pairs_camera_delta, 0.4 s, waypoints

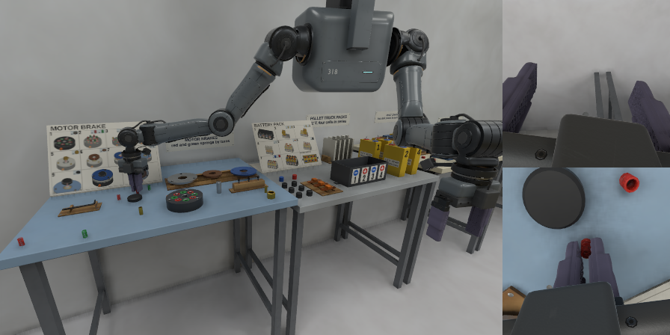R -463 83 951, 0 95 31, -100 -2 6, 11. L 452 141 522, 0 95 31, -99 5 -16, 94. Base. Camera 1238, 0 -95 -31

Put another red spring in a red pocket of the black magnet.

R: position x=+17 y=-52 z=-24 grip=-4 | base forward=+0 left=+0 turn_left=+0.0
